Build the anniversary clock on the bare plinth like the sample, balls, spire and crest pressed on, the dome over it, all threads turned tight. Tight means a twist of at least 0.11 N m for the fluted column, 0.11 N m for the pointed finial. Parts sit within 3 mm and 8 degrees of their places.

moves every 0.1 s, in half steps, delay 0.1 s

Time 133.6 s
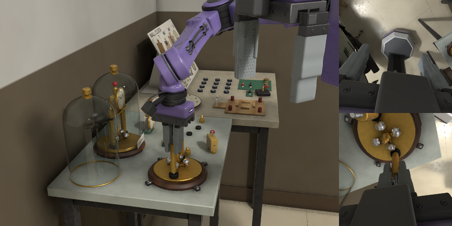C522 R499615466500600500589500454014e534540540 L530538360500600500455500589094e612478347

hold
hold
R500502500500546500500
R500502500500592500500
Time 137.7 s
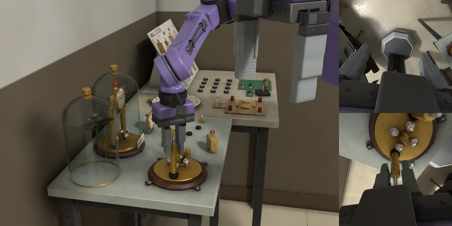C522 R499615466500600501592500540024e533534539 L530538361500600500455500589094e612478347

R500500500500372500500e502508502
R500500500500354500500
R500500500500348500500
R500500500500346500500
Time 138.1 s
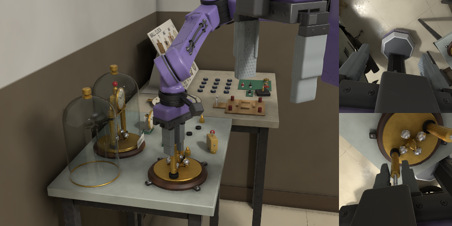C522 R499615466500600500559500581024e533535539 L530538360500600500455500589094e612478347

R500500500500346500500e502506502
R500500500500344500500
R500500500500344500500
R500500500500344500500e502510500
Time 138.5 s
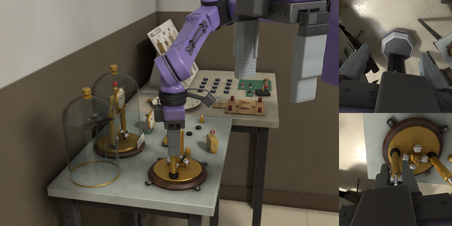C522 R499615466500600500482500598024e533536539 L530538361500600500455500589094e612478347

R500500500500344500500
R500500500500344500500
R500500500500344500500
R500498500500344500500e502508502
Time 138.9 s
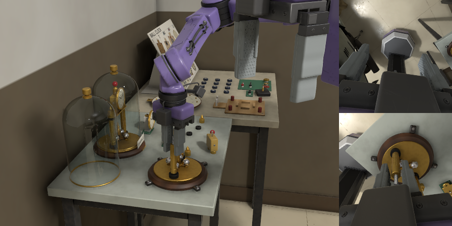C522 R499615466500600500416500555024e534537539 L530538361500600500455500589094e612478347

R500500500500344500500
R500500500500344500500
R500500500500346502500
R500498500500346502500
